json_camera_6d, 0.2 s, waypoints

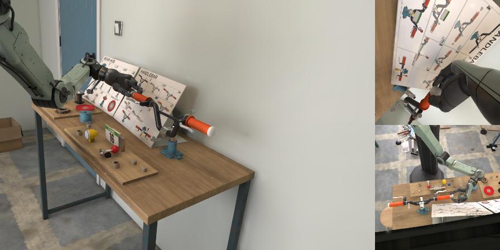R -240 -137 1232, 61 49 -62, 71 1 70, 24, tips 24 32 148, 30 76 150, 7 75 149, -13 52 67. Base. Camera 498, 11 -94 -33
{"arm": {"position": [-0.240, -0.137, 1.232], "rotation": [-0.349, 0.874, 0.339, 0.710, 0.010, 0.704], "gripper": 0.024, "thumb": [0.024, 0.032, 0.148], "index": [0.030, 0.076, 0.150], "middle": [0.007, 0.075, 0.149], "ring": [-0.013, 0.052, 0.067]}, "base": [0.000, 0.000, 0.000]}

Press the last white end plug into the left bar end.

{"arm": {"position": [-0.238, -0.136, 1.230], "rotation": [-0.349, 0.873, 0.342, 0.714, 0.011, 0.700], "gripper": 0.008, "thumb": [0.023, 0.064, 0.137], "index": [0.028, 0.058, 0.144], "middle": [0.007, 0.061, 0.144], "ring": [-0.013, 0.051, 0.068]}, "base": [0.000, 0.000, 0.001]}
